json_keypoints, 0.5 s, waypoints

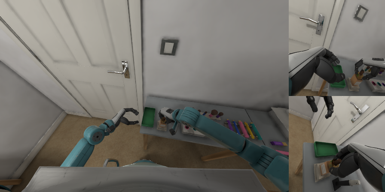R 386 -122 105, 0 -1 -100, 84 54 -1, 24, tips 16 27 124, 21 67 125, 4 65 125. L 367 49 172, 8 -88 -47, -100 -9 0, 38, tips 15 -21 124, 21 -73 125, 4 -74 125. Base. Camera 119 1 678, 63 1 -78, 1 -100 0
{"right": {"points": [386.6, -120.7, 225.4, 367.8, -134.0, 105.6, 404.7, -110.0, 105.2], "thumb": [15.8, 26.8, 123.9], "index": [21.1, 67.1, 125.2], "middle": [4.3, 64.7, 125.0]}, "left": {"points": [357.0, 154.6, 228.5, 338.1, 46.5, 172.1, 395.6, 51.9, 172.0], "thumb": [14.8, -20.7, 123.9], "index": [21.1, -73.3, 125.3], "middle": [4.2, -73.6, 125.3]}, "base": [0.0, 0.0, 0.000]}

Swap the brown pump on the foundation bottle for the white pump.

{"right": {"points": [387.0, -121.5, 225.1, 386.6, -136.8, 105.2, 386.1, -108.0, 105.0], "thumb": [15.9, 38.2, 121.4], "index": [21.0, 59.7, 123.5], "middle": [3.8, 60.6, 124.0]}, "left": {"points": [357.1, 154.9, 228.4, 338.0, 46.7, 172.0, 395.8, 52.2, 171.9], "thumb": [14.8, -20.3, 124.0], "index": [21.1, -73.5, 125.3], "middle": [4.2, -73.5, 125.4]}, "base": [-0.1, 0.1, 0.000]}
